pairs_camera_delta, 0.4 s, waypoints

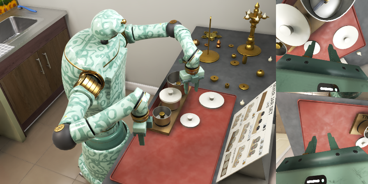R 19 189 1164, 8 77 64, 12 -64 76, 37. L 269 -10 1445, 8 77 64, 96 -23 15, 43. Base. Camera 1061, -9 -77 -63

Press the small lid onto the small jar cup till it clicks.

R: position x=+0 y=+0 z=+0 rotation rx=-0.2 ry=+0.0 rz=+0.2 | L: position x=-19 y=+122 z=-42 rotation rx=-2.7 ry=-18.7 rz=-15.8
